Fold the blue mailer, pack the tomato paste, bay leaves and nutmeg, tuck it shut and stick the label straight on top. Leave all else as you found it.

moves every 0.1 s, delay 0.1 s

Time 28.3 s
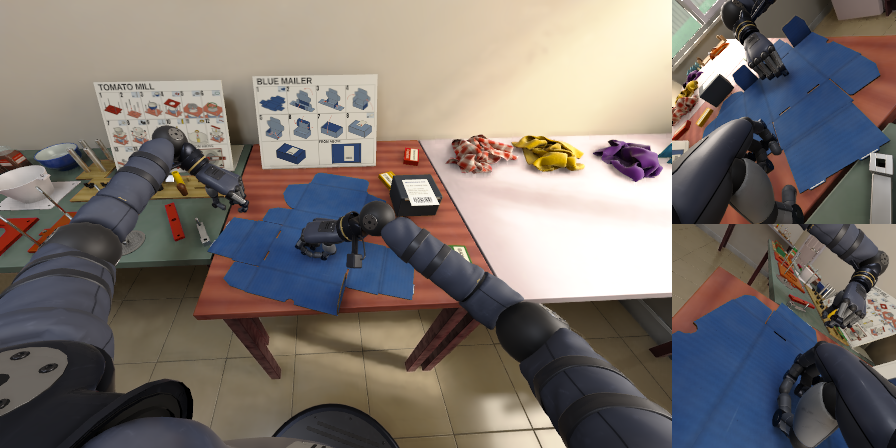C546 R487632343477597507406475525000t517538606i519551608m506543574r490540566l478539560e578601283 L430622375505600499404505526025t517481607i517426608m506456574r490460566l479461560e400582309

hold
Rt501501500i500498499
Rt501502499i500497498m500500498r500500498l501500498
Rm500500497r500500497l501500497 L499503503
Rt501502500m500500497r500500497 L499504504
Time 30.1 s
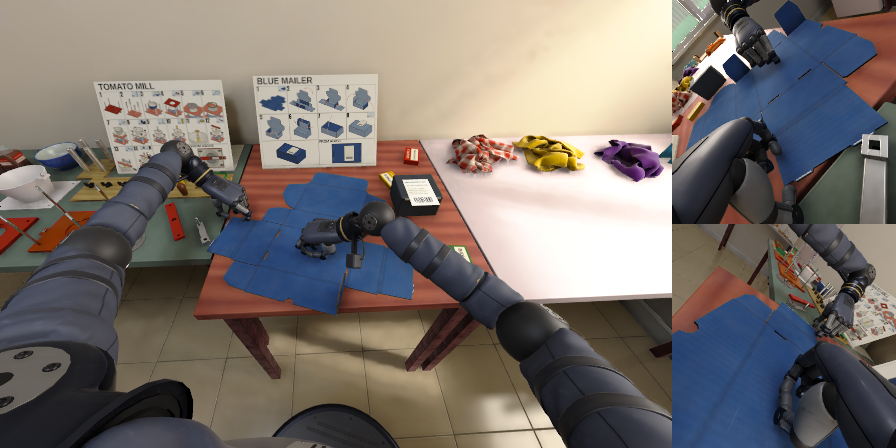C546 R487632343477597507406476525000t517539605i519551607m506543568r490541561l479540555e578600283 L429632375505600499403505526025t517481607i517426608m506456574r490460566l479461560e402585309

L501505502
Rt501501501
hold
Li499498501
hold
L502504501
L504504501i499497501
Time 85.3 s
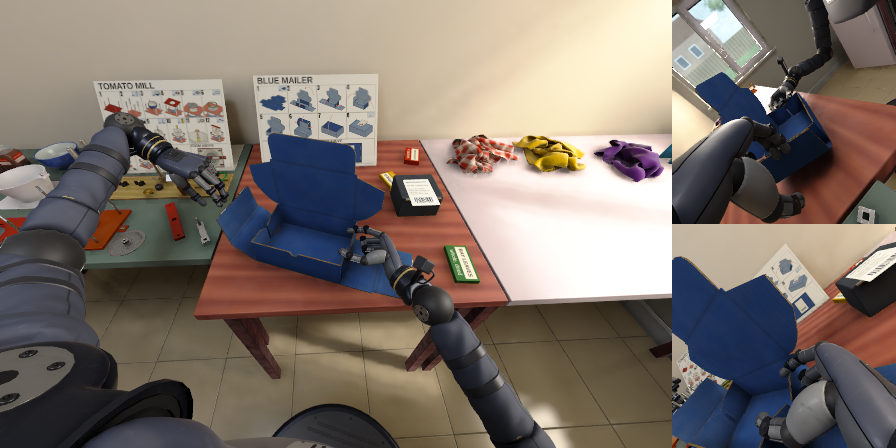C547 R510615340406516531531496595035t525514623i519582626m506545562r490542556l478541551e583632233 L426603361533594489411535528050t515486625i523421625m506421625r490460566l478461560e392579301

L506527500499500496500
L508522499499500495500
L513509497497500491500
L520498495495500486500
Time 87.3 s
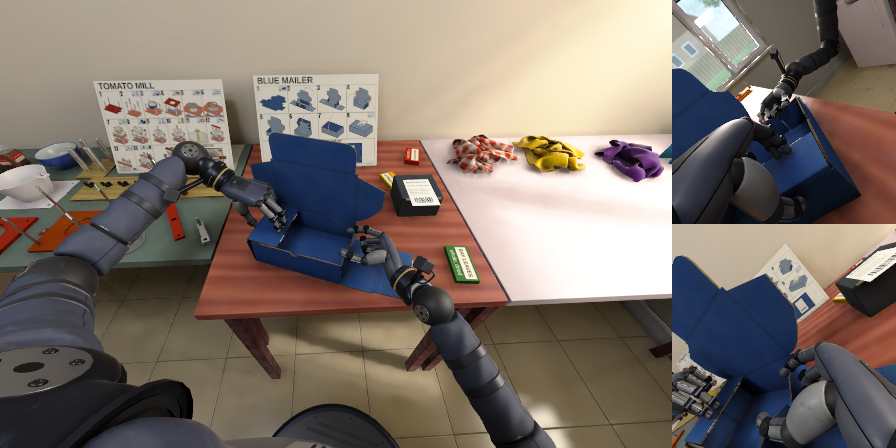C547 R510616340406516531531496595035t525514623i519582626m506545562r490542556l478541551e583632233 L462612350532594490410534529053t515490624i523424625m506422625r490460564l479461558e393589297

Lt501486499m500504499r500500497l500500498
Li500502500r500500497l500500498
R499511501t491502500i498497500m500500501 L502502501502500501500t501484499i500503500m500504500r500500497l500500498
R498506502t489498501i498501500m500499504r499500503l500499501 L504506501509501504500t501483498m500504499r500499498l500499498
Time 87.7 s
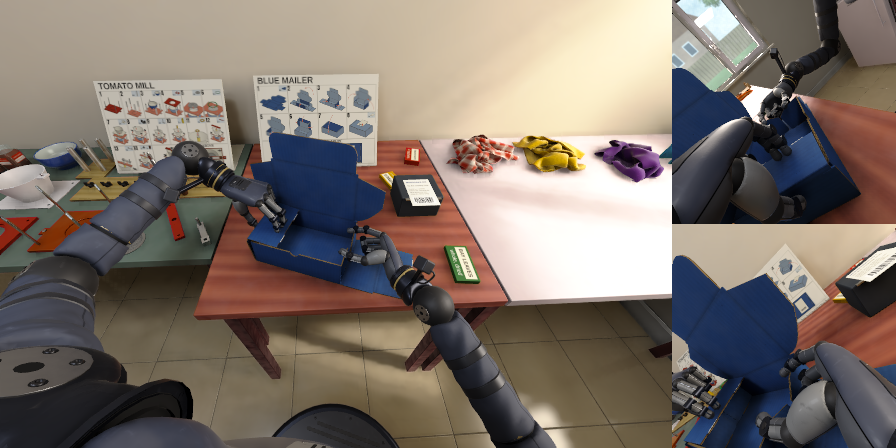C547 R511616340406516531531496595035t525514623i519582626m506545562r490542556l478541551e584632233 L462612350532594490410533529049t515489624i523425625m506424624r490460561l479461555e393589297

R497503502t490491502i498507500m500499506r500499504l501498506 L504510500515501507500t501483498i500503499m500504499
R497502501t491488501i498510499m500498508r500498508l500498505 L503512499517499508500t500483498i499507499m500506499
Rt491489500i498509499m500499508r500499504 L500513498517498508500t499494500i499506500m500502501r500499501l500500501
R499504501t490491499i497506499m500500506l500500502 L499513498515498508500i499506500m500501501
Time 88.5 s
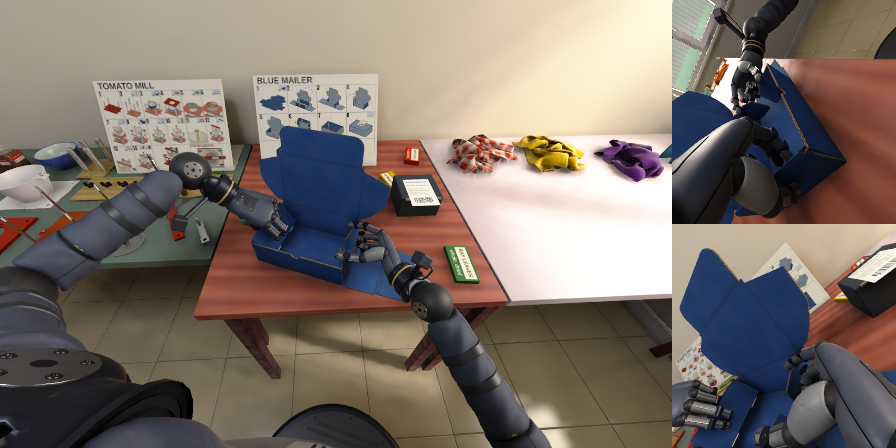C547 R509614340406516531531497595055t520500625i516596625m506544574r490541564l479539558e581632234 L461619351511595528405502532024t515473623i523434624m506434624r490458560l478460555e385585289

Rt492502500i498495501 L497507502t502491498i500505499m500504499
Rt495509500i499489501m500500498r500500499l500500499 L496507502500500501500t502491498i500507499m500504500
Rt496517500i500482501m500500497r500500497l501500497 L495507503499500500500t502490498i499508498m500505499
Rt496520499i500478500m500500497 L495506503498500498500t503489498i499509498m500506499r500500499
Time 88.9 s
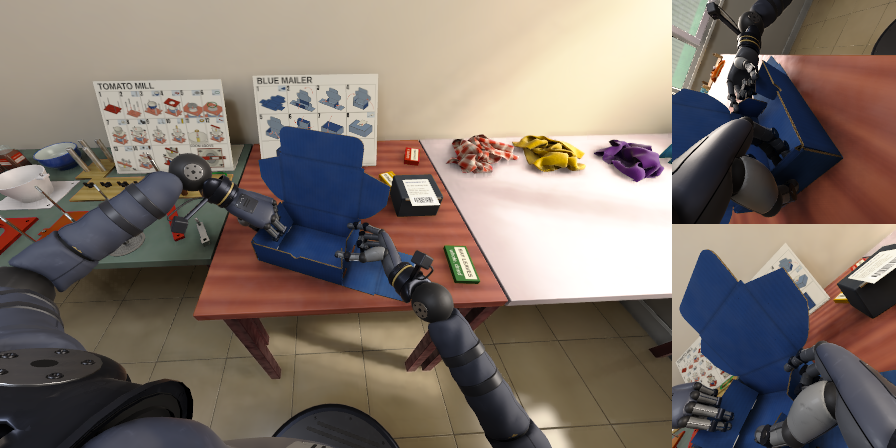C547 R509614340406516531531497595049t520504625i516592626m506544573r490541565l478539558e581632234 L460620351510595529405500532019t514470623i523435624m506436624r490458560l478460555e384584289

Rt497513500i500484500m500500497r500500497l501501497 L494506504498501496500t503489498i499510498m500507498l501500499
Rt497501500i499494500m500500497r500500497 L494505504497503492500t503489497i499511497m499508497e499501497
Rt497493500i498503500m500500497l501501498 L495505503495504488500t503488497i499512497m499509497
Rt497491500i498505500m500500497r500500497l500500498 L495505503494505486500t503487496i498514496m499510496r499500499
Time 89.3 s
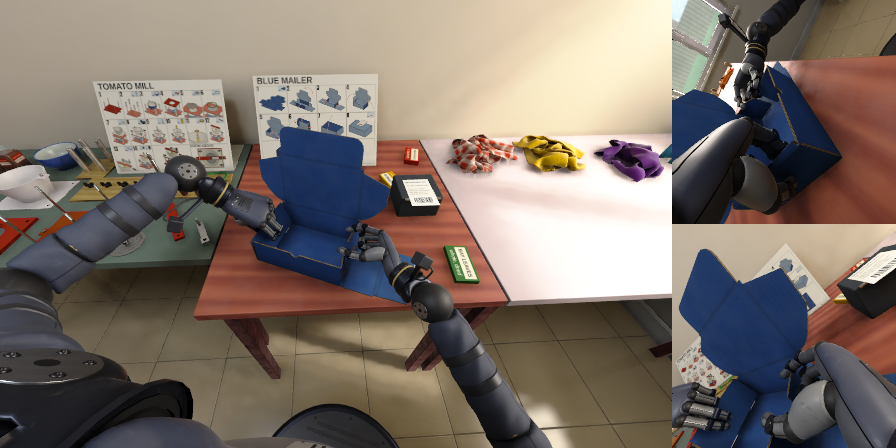C547 R509614340406517531531496595031t519516625i518582626m506544569r490541561l479540555e581632234 L459620351520595525407510535015t514466622i524436625m506437624r490459560l479460554e384585288

Rt496491500i498505500m500500497r500501498 L496505503494505484500t504487496m500511495l500499499
Rt495492500i498504500 L496505503495505484500t504486496i498516494m500512494
Rt495493499i498504499m500500501r500501501l500500501 L497505502495505485500
Rt494493499m500500503r500500502l500500502 L497504502494505485500t504486496i497517493m499514493r500499499l500500499
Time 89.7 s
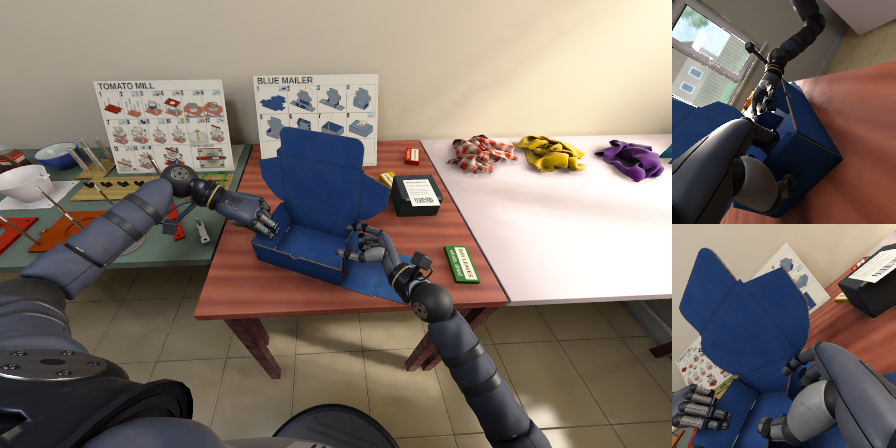C547 R509614340406517531531497595040t521510625i517587627m506544566r490541559l479540553e581632234 L459620352542589516414533540012t514464621i524436625m507437625r490459559l478459553e386589287

Ri498503499r500500503l500500503 L498504502495504487500
Ri498504500m500500503r500499503 L499503501497503492500t505486496i497519493m499516492r500499499
Rt493495500l500499502
Rm500500502r500499502 Lt506485495i498520492m499518490r500500499
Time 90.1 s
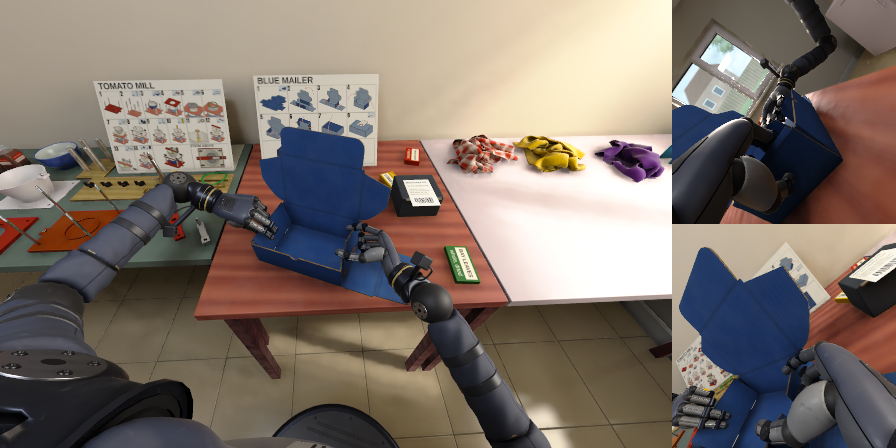C547 R509614340406517531531497595043t522508625i517588626m506544570r490541562l478540556e581632233 L458621352555583509422547541011t514462621i524436626m507436625r490458558l478459552e390594287

Rt493495500i498503499m500500502l501500502
L500504500497500499500t505483495i496521491m498519489r500499499l500499499
Rr500500501 L500506500492501499500
Rm500500501 L500509500489502500500
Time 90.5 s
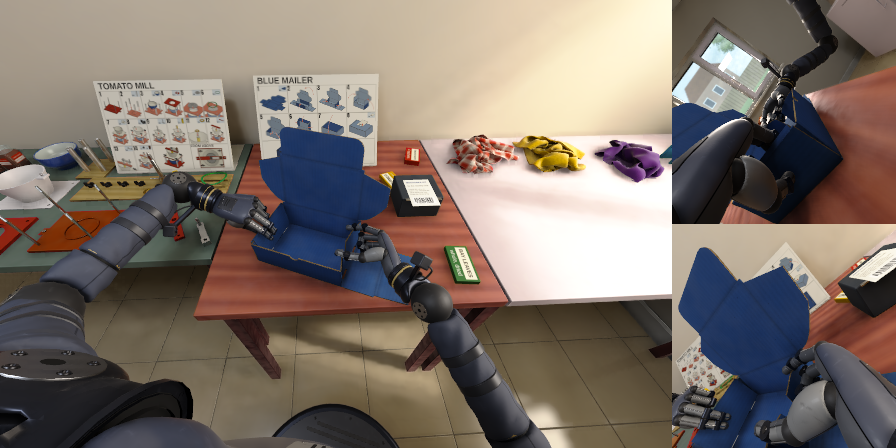C547 R509614340406517531531497595044t522507625i517589626m506544572r491540564l479540558e581632234 L458621352555584506422548539007t514460620i523438625m509438625r490457557l478458552e390595289

L501512500489501502500t507487496m496518489r500500499
L502514499491500506500
L503516499493499510500t505483493i499514495m498513494
L503517499493499512500
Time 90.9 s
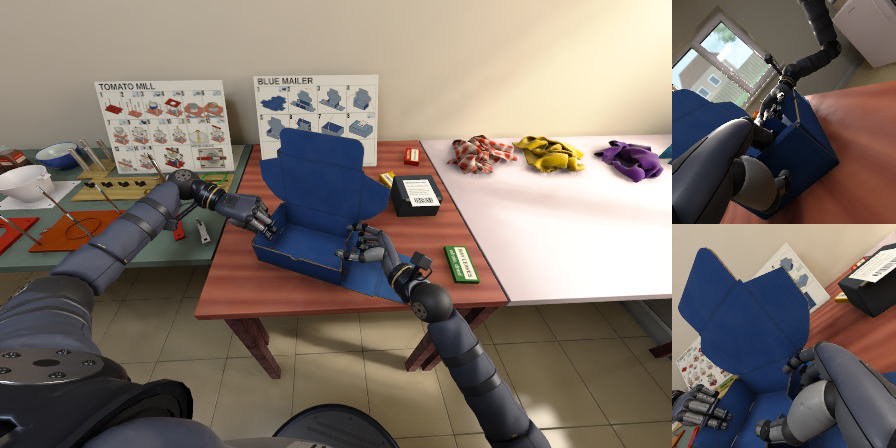C546 R509614340406517531531497595044t522507625i517589626m506544573r491540564l479540558e581632234 L458622352549587499418546534003t512458619i522440624m505439623r490457556l478458551e392594291

L503519499493500513500
L503520499493501512500
L503521499493501509500
hold
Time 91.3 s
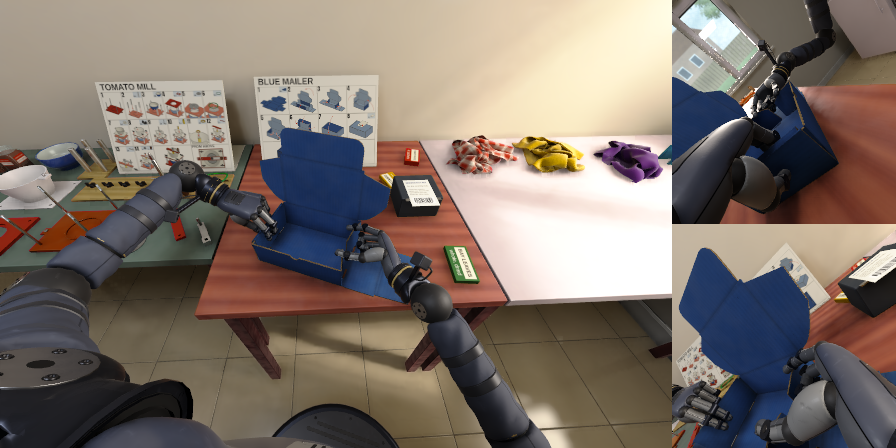C546 R509614340406517531531497595044t522508625i517590626m506544573r491540564l479540558e581632235 L457622353537593498412536532002t512457619i524440625m507439624r490458554l478458551e391591293

hold
L502522499492501509500t506487495i498511495m499511495
L502523499492501513500t505492497i498509496m499509496
L502524499493501514500t505496499i498507497m499507497
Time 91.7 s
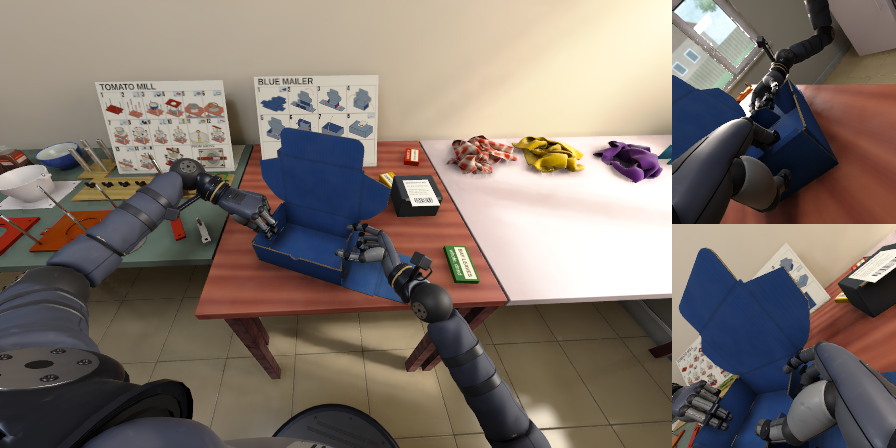C546 R509614340406517531531497595044t522508625i517590626m506544573r491540564l479540558e581632235 L457621353533594498411532531003t512457619i524439625m506439624r490458554l478458551e391591294

L502525499493501515500t504498500i499506498m500506497
L502525500493501514500t504499501i499505498m500505498
L501526500494501513500t504500501
L501526500494501512500t503501500i499504498m500504498
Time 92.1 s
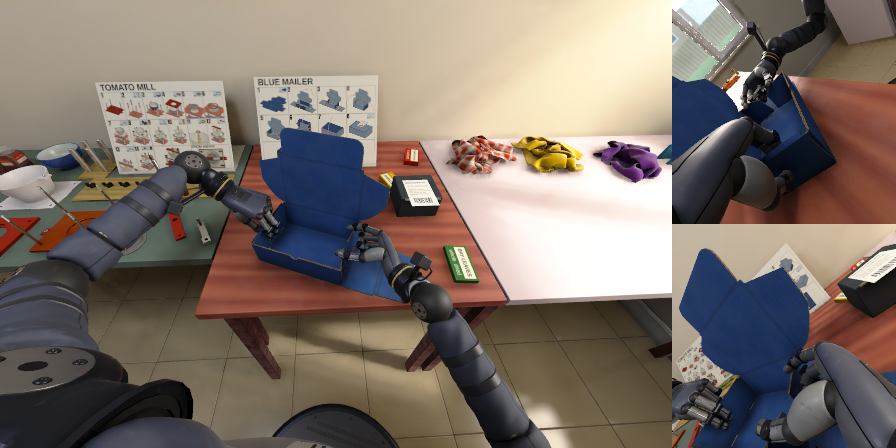C546 R509614341406517531531497595044t522508625i516590626m506544573r491540564l479540558e581632235 L457621353521598500407520531005t513458620i523438625m506438625r490459551l478458551e391589296

L501526500494501510500t502501500
L501526500493501508500
Lt501501501i500504499
Lt501500501i500506499m500506499
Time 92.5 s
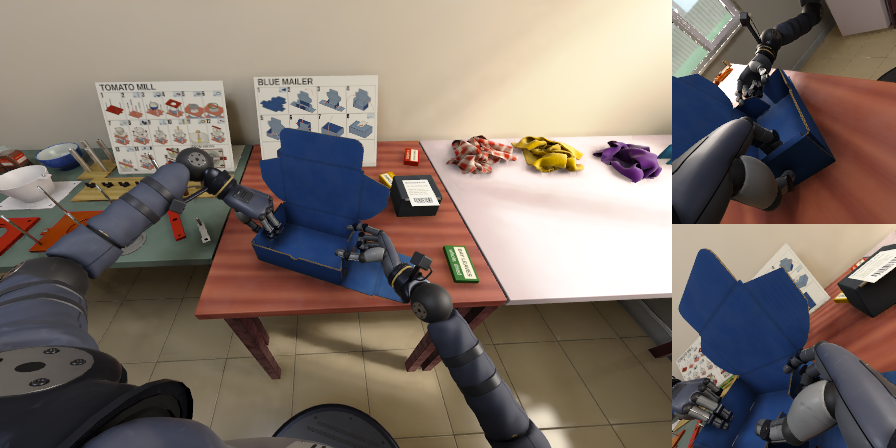C546 R509614340406517531531497595044t522508625i516590626m506544573r491540564l479540558e581632235 L457621353516599501406515530007t515460621i523438625m506437625r490459550l478458551e391588296

hold
L500526500493502504500t501496499i499507498m500507498e506504505
L499522500496502498500t502486494i498512496m499512495r500498507
L499518500498502493500t503479490i498516494m499515493
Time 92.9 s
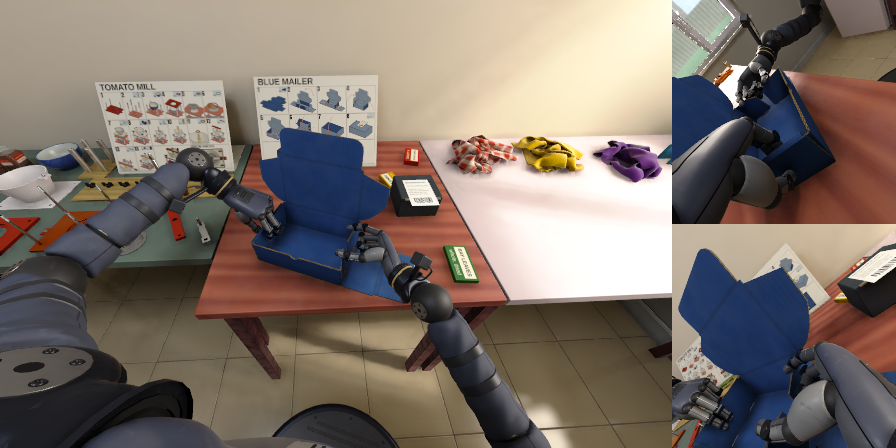C546 R509614340406516531531497595044t522508625i516590626m506544573r491540564l479540558e581632235 L457621353520598502407518531005t516459621i523439625m506439625r490459551l478458551e390587295

L499515500500502492500r499498506
L501511500502502492500t502480490i497517494m499516492r499498504
L503507499503502493500
L503505499503502492500
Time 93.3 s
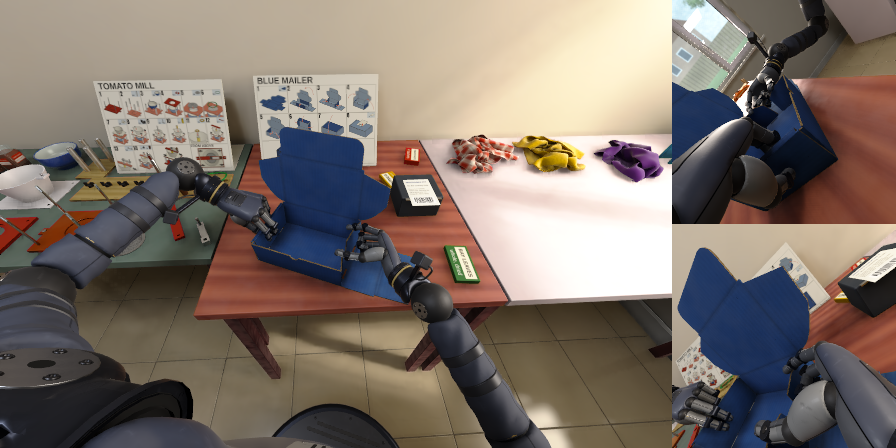C547 R509614340406517531531497595045t522507625i517589626m506544573r491540564l479540558e581632234 L457621352533594506411529534003t517458621i524440625m506439625r490458554l478458551e388588291

L502504501502503491500i498515494m499515493
L502503502501503491500m499514493
L502502501500502491500
L500502501499502491500
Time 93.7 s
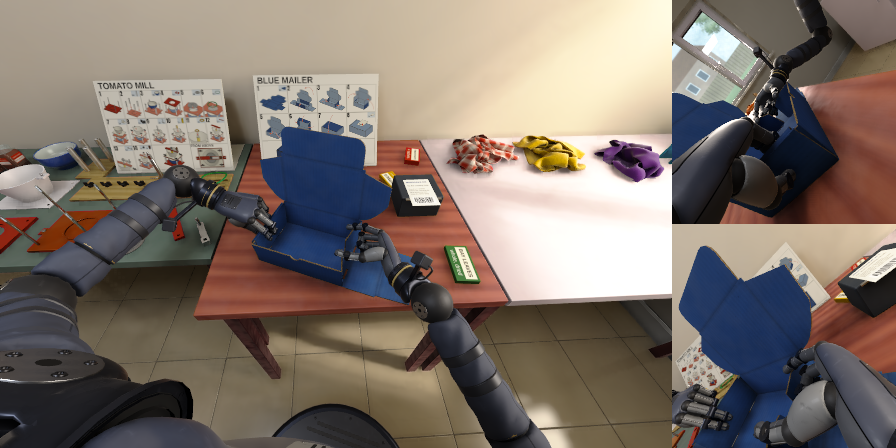C547 R509614340406517531531497595046t522505625i517590626m506544573r491540564l479540558e581632234 L458621351545589508416539538003t516459621i523441625m506440625r490457556l478458551e388591289

L500504501496503491500
L500507501493502493500
L500510501492501498500
L501513501492501503500
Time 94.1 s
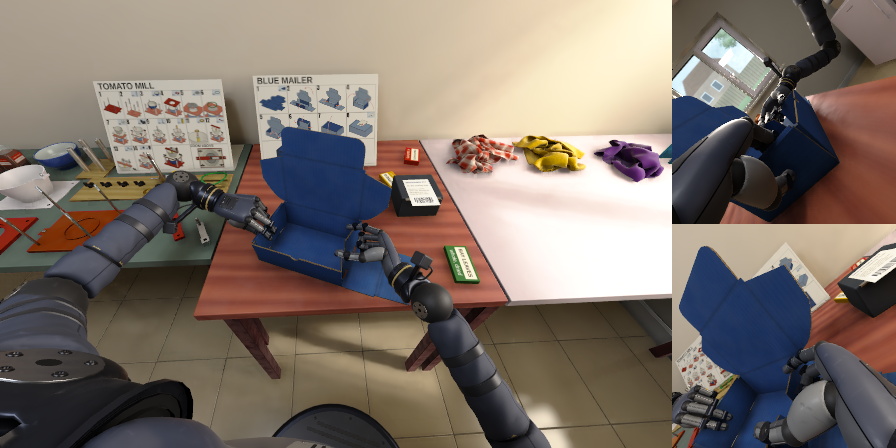C547 R509614340406517531531497595047t522505625i517590626m506544573r491540564l479540558e581632234 L458622352553585501421549536003t515459620i524440624m505441625r490457556l478458551e390594290

L501515500493500507500
L502516500494499510500
L502517500494500512500
L502519500494500512500
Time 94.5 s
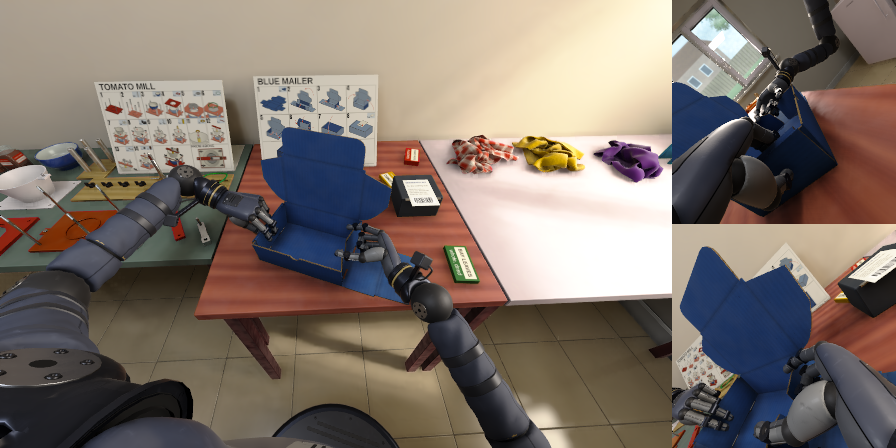C546 R509614340406517531531497595046t522505625i516591626m506544573r491540564l479540558e581632234 L458622352543590498415541533003t514457620i524440625m505439625r490458555l478458551e391592292

L501520500494500509500
L501521500
hold
hold
L501522500493501509500t504486494i498513495m501513494l501500500
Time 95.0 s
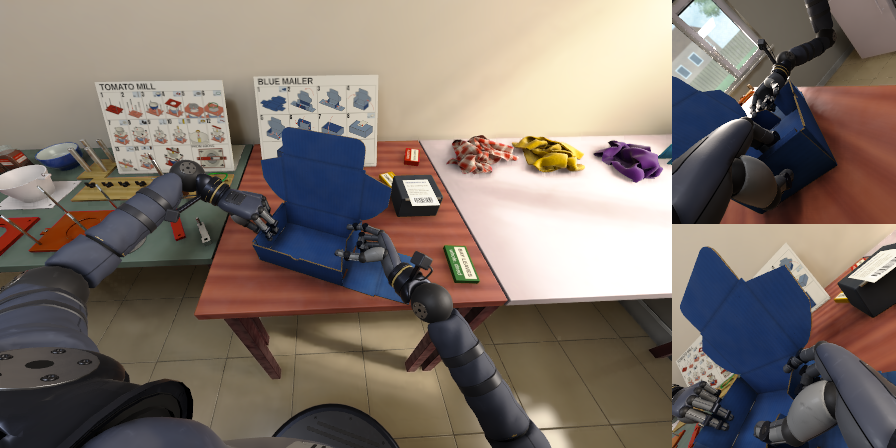C546 R509614340406516531531497595046t522506625i516591626m506544573r491540564l479540558e581632235 L458622352537593498412536531003t514457620i524440625m505439625r489458554l478458551e391591294

L500523500493501513500t503490496i498511496m501511495
L500524500493501515500t503493498i499509497m500509496
L500525501494501515500t502495499i499508498m500508497
L500526501494501514500t502497499i499507498m500507497
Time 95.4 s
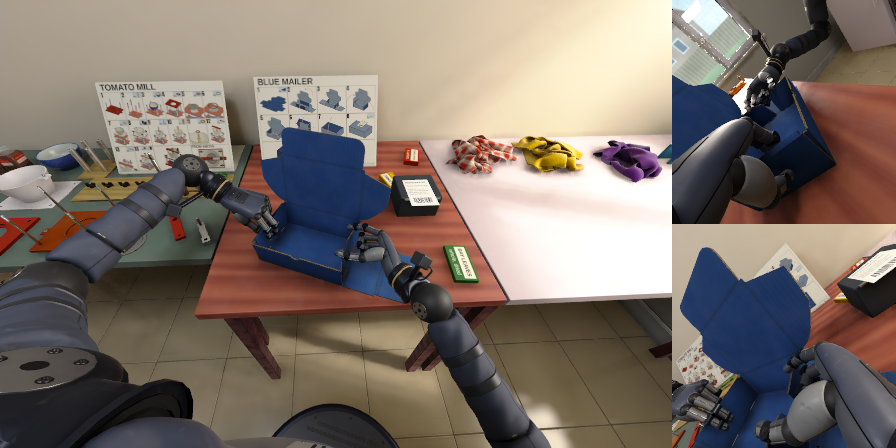C546 R509614340406516531531497595046t522506625i516591626m506544573r491540564l479540558e581632235 L457621353527596498409526531004t514458621i524439625m506439625r489459552l478458551e391589295

L500526501494501513500t502498499
L500526501494501512500m500507497
L499526501494501510500t502499500i499507498
hold
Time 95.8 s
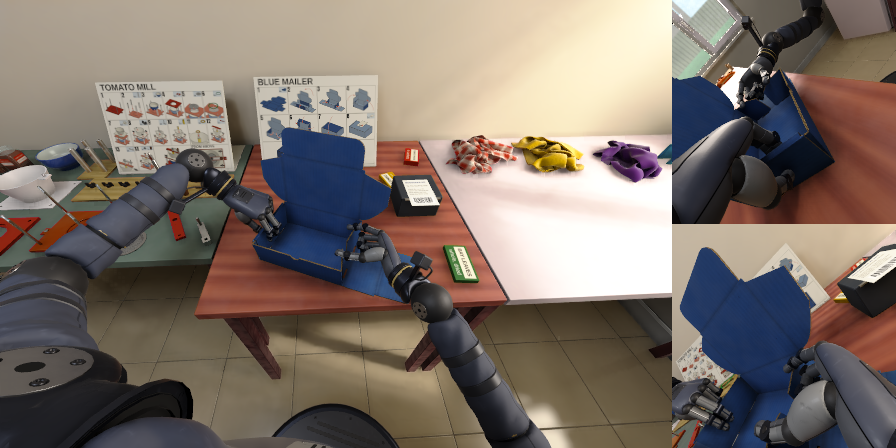C546 R509614340406516531531497595046t522507625i516591626m506544573r491540564l479540558e581632235 L457621353517598501406516531005t515459621i523439626m506438625r490459550l478458551e391588297

L499526501493501507500t501500501m500507498
Lt501500500i499507498
hold
L499526501493501505500t501497499i499508497m499508497r500498506
L498522501495502499500t502487494i498513495m499513494r500498507l501501501e502504500
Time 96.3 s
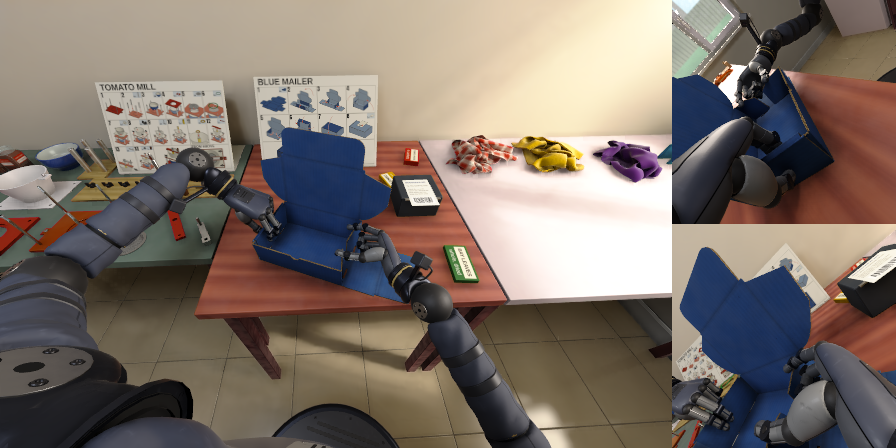C546 R509614340406516531531497595046t522507625i516591626m506544573r491540564l479540558e581632235 L457621353516599501406515531006t515459622i523438626m507437626r490459550l478458551e391587297

L498518501498502493500t503479490i498518493m499517492
L498515501500502492500t503479490r500498506
L499511501502502493500t503480490i497518493m499518492l500499500
L500507501503502493500r499498503l500499499
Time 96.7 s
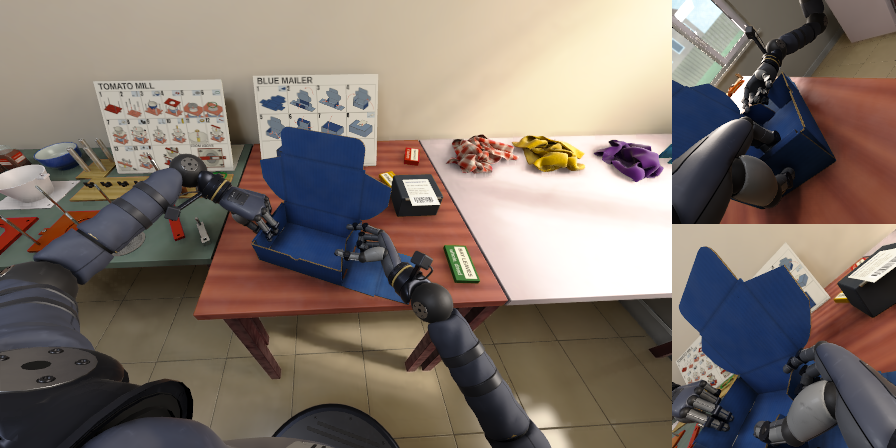C547 R509614340406517531531497595046t522505625i517590626m506544573r491540564l479540558e581632234 L457621352530595505410527533003t517456621i525439626m506438625r490459553l478459552e388588291

L500504501503502492500
L500503502502502492500t502479490
L500503502501502491500
L499502502501502491500
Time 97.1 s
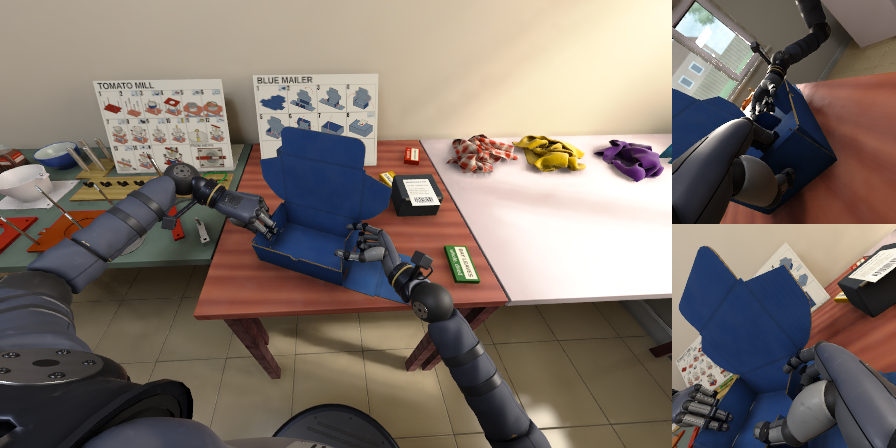C547 R509614340406517531531497595047t522505625i517590626m506544573r491540564l479540558e581632234 L458621351541591508414536537003t516457621i524440625m506439626r490457556l478458551e387589289

L499502502500502491500
L499504503496503491500
L499506503493502492500
L499510502492501497500
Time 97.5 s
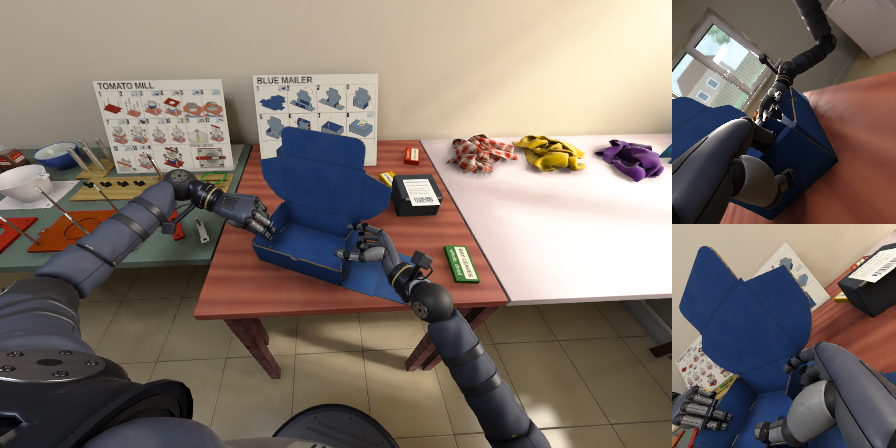C547 R509614340406517531531497595047t522505625i517590626m506544573r491540564l479540558e581632234 L458621352551586505420546538003t516458621i523439625m506440626r490457556l478458551e389592289

L499513501491501502500
L500515501492500507500
L500517501494500510500
L501518501494500511500
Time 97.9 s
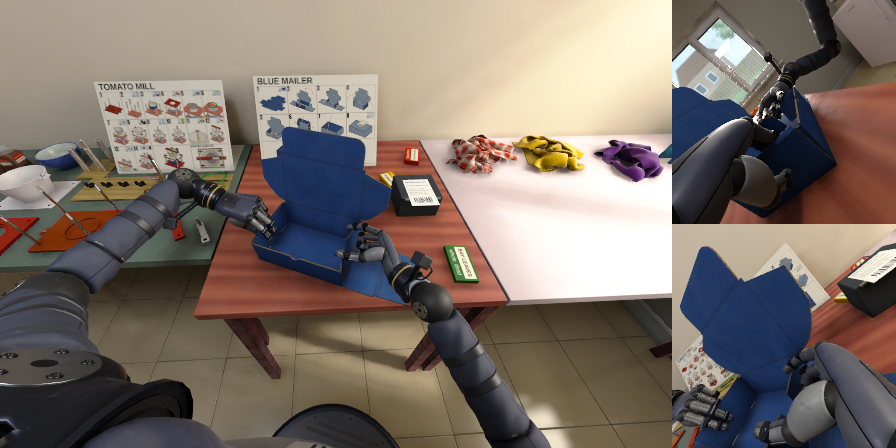C546 R509614340406516531531497595046t522505625i517590626m506544573r491540564l479540558e581632234 L457622352547588498417545533003t514457620i524439625m505439626r490457556l478458551e390592292

L501520501493500512500
L500521501494500509500
L500521500
hold
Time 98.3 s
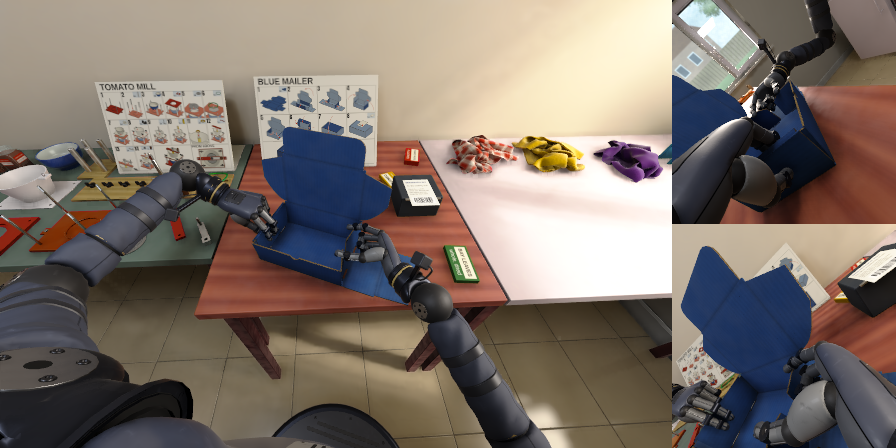C546 R509614340406516531531497595047t522505625i516591626m506544573r491540564l479540558e581632235 L457622353537593497412536531002t514456621i524439626m505438626r489458554l478458551e390590294

hold
L501522500494501509500t503487494i498515495m500515493
L502523500493501513500t503491496i498513496m500513494
L502524500494501515500t502495498i498511497m500511495
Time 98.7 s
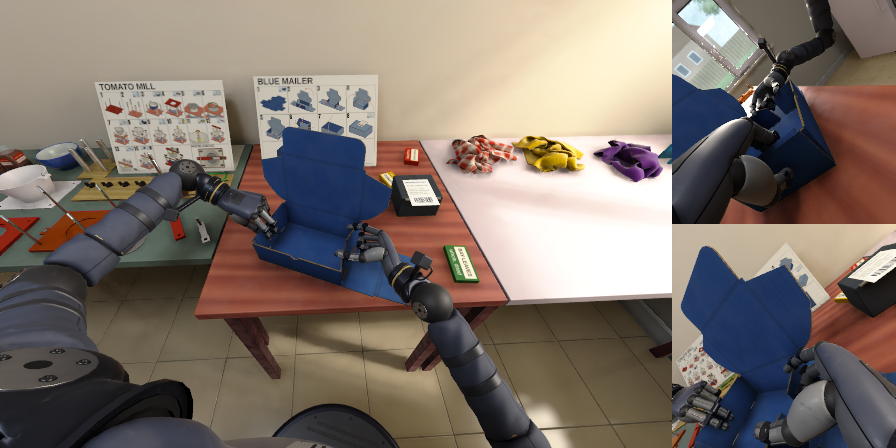C546 R509614340406517531531497595047t522505625i516591626m506544573r491540564l479540558e581632235 L457621353535594497411534531003t514456621i524439626m505438626r489458553l478458551e390590294

L502525499494501515500t502497499i498510497m500510496
L501526499495501514500t502498500i498509497m501509496
L501526500495502513500t502499500i499508497
L501526500495502512500t501500500m500508497e506499508
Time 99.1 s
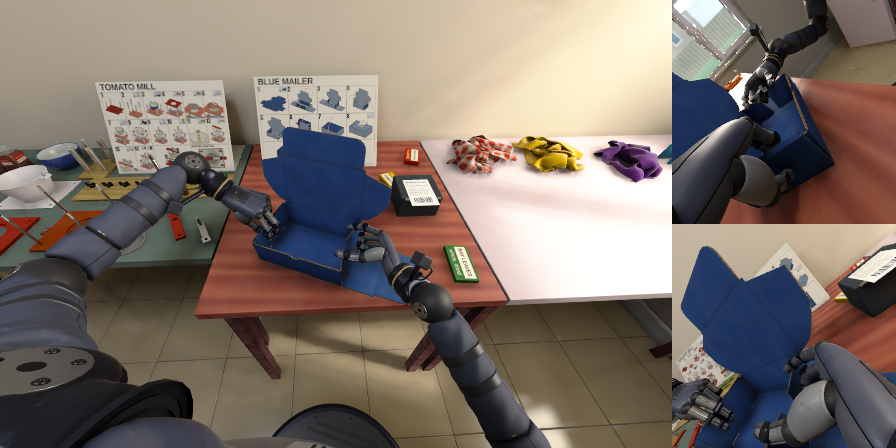C546 R509614340406516531531497595047t522505625i516591626m506544573r491540564l479540558e581632235 L457621353523597499407523530005t515457621i524438626m506437626r489459551l477458551e390588296

L501527500495501511500e506501507
L500527500t501501500i499507498
Lm500508497
hold
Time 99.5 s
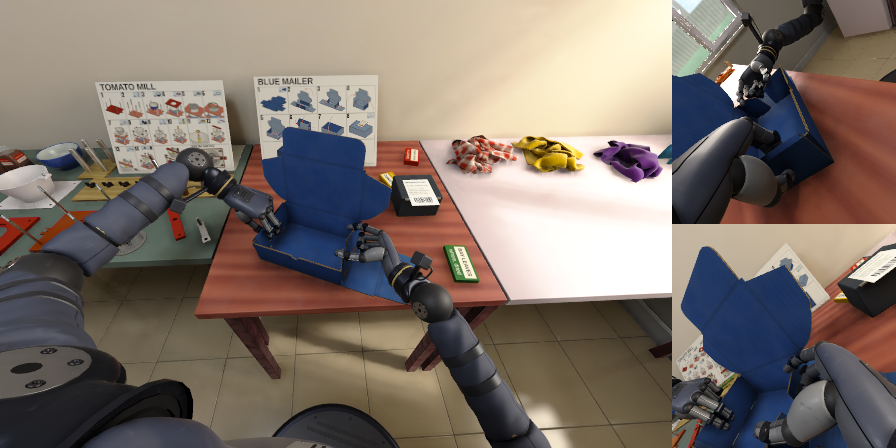C546 R509614340406516531531497595047t522505625i516591626m506544573r491540564l479540558e581632235 L457621353517599501406516530006t515458622i524438626m506437626r490459549l477458551e390586297

hold
R501508503499501499500t493504499i499493500 L501522500496504500500t501493497i498511496m500511495r500498508l501501501
R502509502t494513499i500485500m500500498r499501498l500500498 L503517501499506493500t502482492i497516494m499516493
R502510500499502499500t494521498i500477498m500500497r500500497 L503513501500506492500t503478489i497519493m499518491
R503511499499502499500t494515499i500483499m500500497l500500498 L504510500502504493500m499518492r500497506l501500500
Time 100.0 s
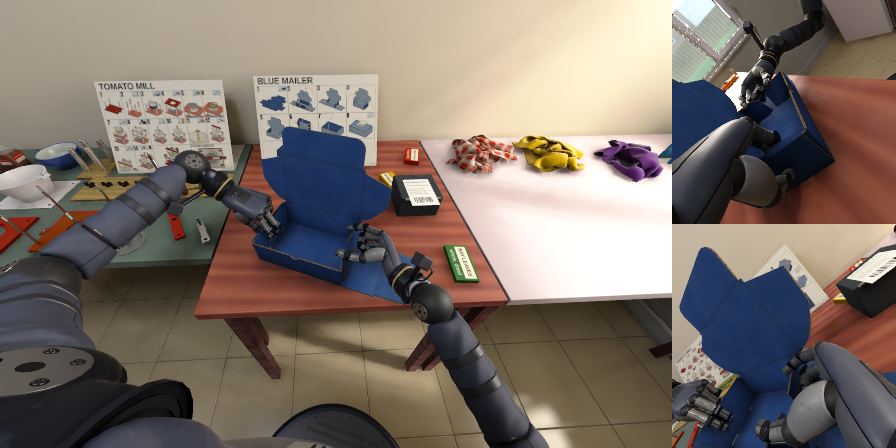C546 R510614340407517532532497595041t523509625i517586626m506544573r490540564l479540558e581632233 L458621352525597502409523533004t516457621i524439626m506438625r490460550l478459551e390587295

R503511499499502500500t494507499i499492499m500500497r500500497l500500498 L505507500503503493500
R503510498499502500500t495496500i498503500m500500497r500500497l500500498 L503504500504503492500
Rt495491500i497507500m500500497l501501498 L502503501502503488500i495516494
Rt494489501i497508500m500500497r500501497l501501498 L502503501498504485500m499515492l500499500
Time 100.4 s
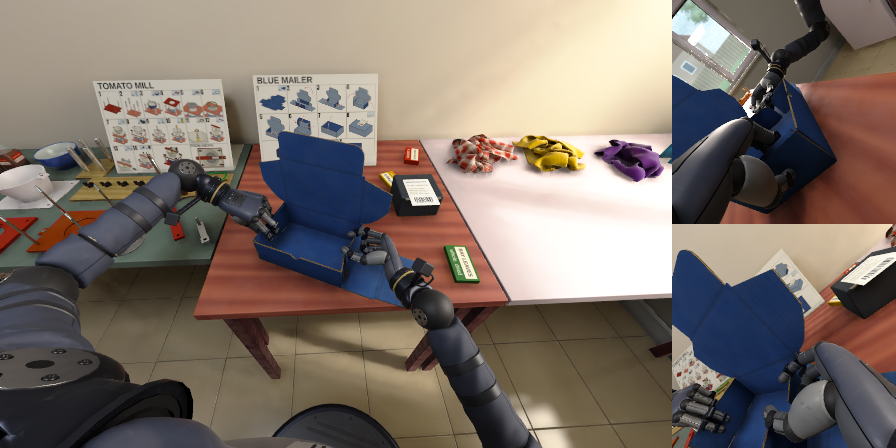C547 R511615338408516535535496594019t521524623i518573625m506544568r490540560l479540555e579634230 L459621352539592506414533539003t516458621i525441625m506440626r490457556l478459551e389589291

Rt494489501i498507500m500500497l500501498 L502505501495504488500
Rt494489501i498507500m500501498 L502508502493502493500
Ri498507500r499501499 L501511501492501499500
Rt494489500i498507500r499501500 L502514501493501503500
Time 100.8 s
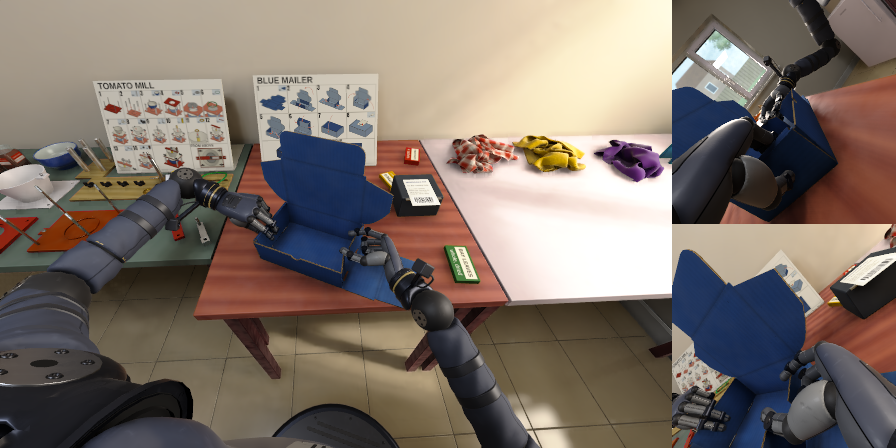C547 R511615338408516536535496593025t522520624i518576625m506544565r490541558l479541553e578634229 L459621352552585500421548539004t515459621i522440625m504441626r490457556l478458551e391593292

Rt493490500m500500501r500501501 L502516501494500506500
Ri498506500m500500502l500500501 L503517500494500508500i498517494m501516492
Rr500500501 L503519500493500511500
L503522500493500513500
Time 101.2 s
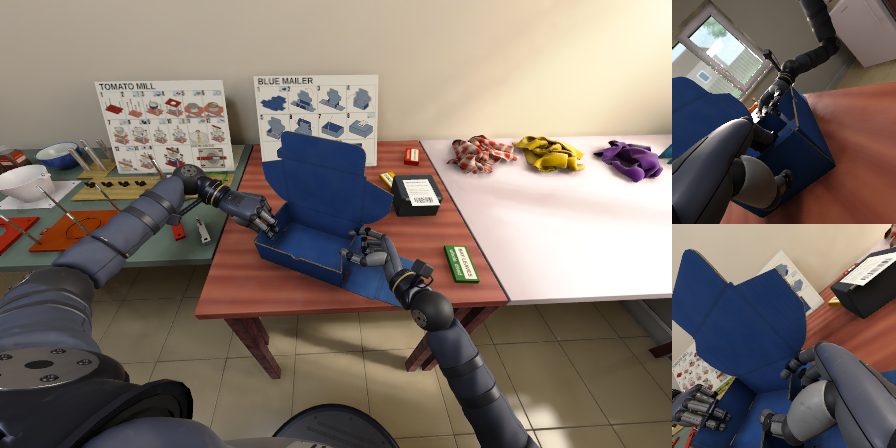C546 R511615339408516536535496593028t523518624i517580625m506544565r490542558l478541553e578634230 L459622352544590497417542536003t513458620i523440625m504440626r490457556l478458551e392592294

Rr500500501l501499501
L502523500493501506500
L502524500493501505500
hold
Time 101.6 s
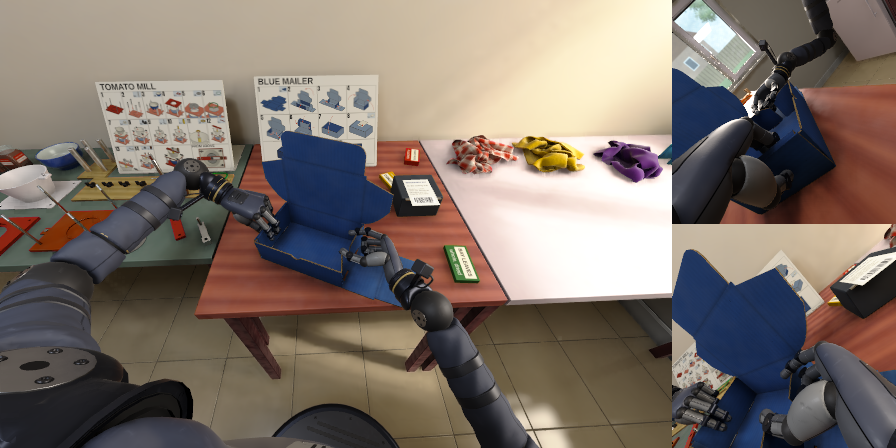C546 R511615339408516536536496593029t523519624i517580625m506545566r490542559l479540554e578634230 L459621353537593497413536535003t513458621i523441625m505440626r490458554l478458551e392590296

L502524500493502506500t505481492i498515494m500515492
L505525500493503510500t504486494i499513495m501513493
L508526501493504513500t503489496i499511496m501511495r500498501
L508527501493503515500t503492497i499509497m501509496
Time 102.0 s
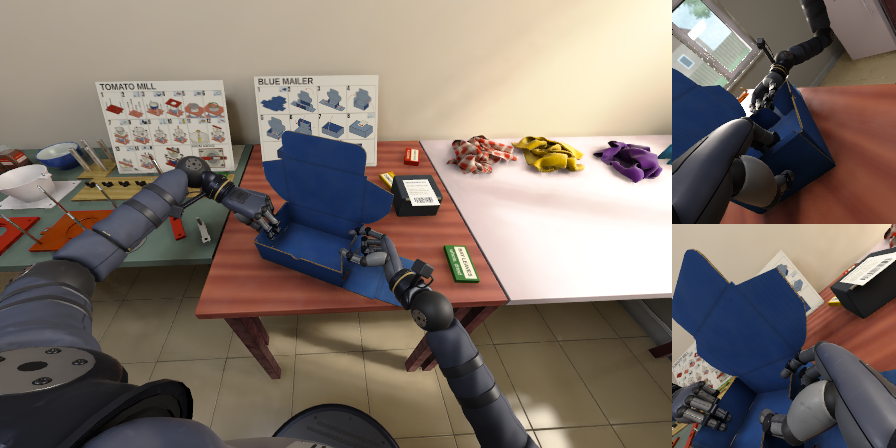C546 R511615339408516536536496593029t523519624i517581625m506545566r490542559l479540554e579634231 L459621353533594497412532536003t514459621i524441626m506440626r490459553l478458551e393590297

L508528500493502515500t502493498i498508497m499508496
L505529499494501514500t502494498m499507496
L504529500494501513500t502494498i499507497
Lt502495498m500506497
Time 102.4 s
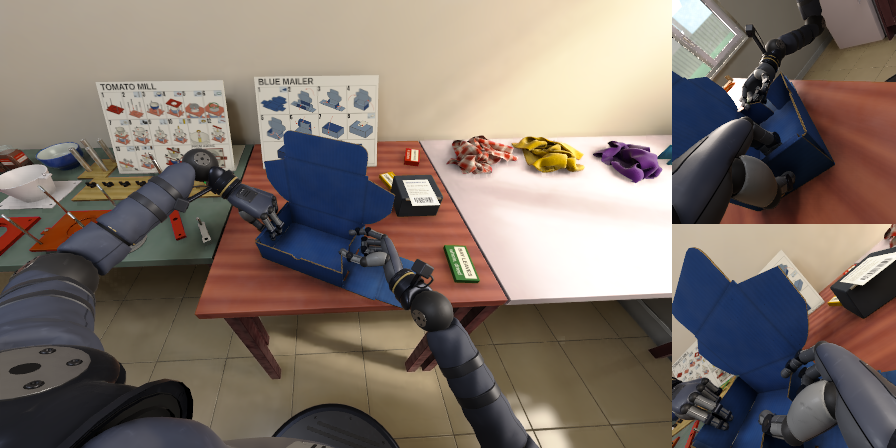C546 R511615339408516536536496593031t523517624i517582625m506545566r490542559l479540554e578634231 L460621353522598499409520537005t514460622i523441625m506440625r490458550l478458551e393588299

L503529500i499506498
Lt502495499
Lt502496499
R502510504498500499500 Lt501497499i499504498m500504498r500499505
R504511501498502499500 Lt500499499i500501499m500501499r500500501
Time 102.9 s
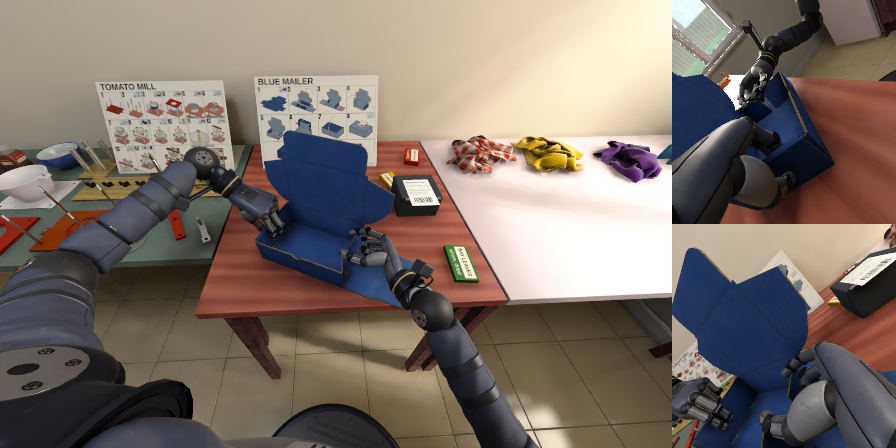C546 R511615339408516536536496593030t523517624i517582625m506545566r490542559l479540554e578634231 L460621353519598499409518537005t514461622i523441625m506440625r490458549l478458551e393588299

R505513499498504499500 Lt500501500i500499500m500499500r500499500
R503515500498503499500 Lt500502500i500497500m500497500r500499501
R501516502 L501527501493501505500t500502500i500496501m500496501r500500501
R500512504497500499500 L500521501494501502500t500502500i500495500m500495500r500500503
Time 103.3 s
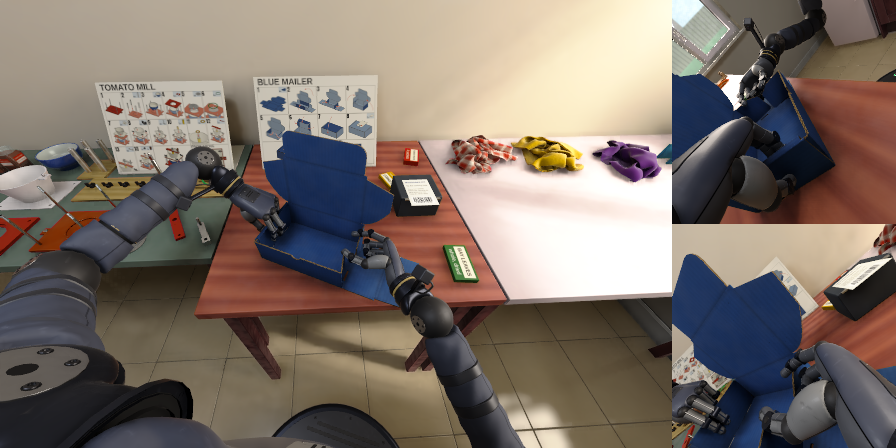C546 R512615338410516540540495592028t525520623i518582625m506545566r490542559l479540554e575635227 L460621353518598499409517538010t514464622i523439625m506439625r490459546l478458551e394588300

R498507504 L500513502496501499500t501507501i500494500m500495500r500501511l501502503e501501501
R496501504 L500505502497501498500t501509502r499500516l500501503
R495496504 L501496502499501497500r499499520l500501504
R497491503 L502486500500501500500t500503501r499495517
